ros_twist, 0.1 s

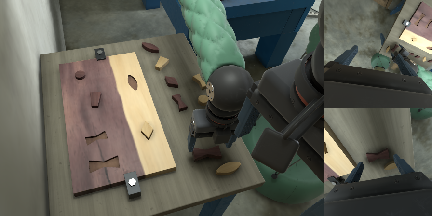R 747 84 57, 0 0 -100, -94 34 0, 86. L 839 267 355, 0 0 -100, 0 -100 0, 110. Camera 1041 330 653, -32 -53 -79, -89 46 5

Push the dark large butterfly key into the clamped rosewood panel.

right_twist: {linear: {x: -0.005, y: -0.007, z: -0.090}, angular: {x: 0.00, y: 0.00, z: 0.00}}
right_gripper: {position: 0.086}
left_twist: {linear: {x: 0.000, y: 0.000, z: 0.000}, angular: {x: 0.00, y: 0.00, z: 0.00}}
left_gripper: {position: 0.110}
